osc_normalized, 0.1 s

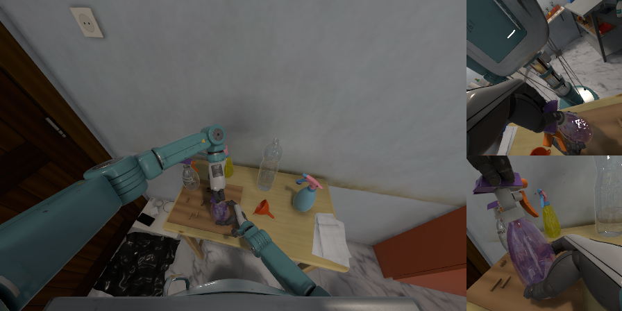R 404 52 59, 21 82 -53, 97 -23 1, 68, tips 18 4 125, 23 87 127, 6 87 124. L 406 57 224, -1 0 -100, 97 24 -1, 11, tips 31 -34 123, 18 -68 125, 4 -52 121. Base. Head 0 46. Camera 104 0 742, 70 0 -72, 0 -100 0

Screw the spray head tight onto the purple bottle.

[0.000, 0.000, 0.000, 0.000, 0.000, 0.000, -0.12, 0.000, 0.000, 0.000, 0.000, 0.000, 0.000, 0.000, 0.000, 0.000, 0.000, 0.000, 0.000, 0.000, 0.000, 0.000, 0.99, 0.000, 0.000, 0.000, 0.000, 0.000, 0.000, 0.000, 0.000, 0.000, 0.000, 0.000, 0.000, 0.000, 0.000]
